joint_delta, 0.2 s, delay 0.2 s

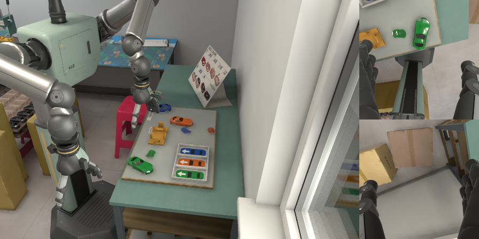R joints -39 130 22 96 -63 27 33, 521 -469 300, 0 1 -100, 0 100 1, 126, tips 0 -75 145, 23 74 147, 0 74 147, -23 74 147. L joints 125 1 -122 99 -54 30 -82, 485 -41 305, 0 1 -100, 0 -100 -1, 126, tips 0 76 145, 23 -74 147, 0 -74 147, -23 -74 147. Torso joints 851. Base. Camera 1098 -914 995, -38 74 -55, 89 46 2

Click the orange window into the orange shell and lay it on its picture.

R493501497489504504492500r500500500 L497491499488499504499500 B499501501
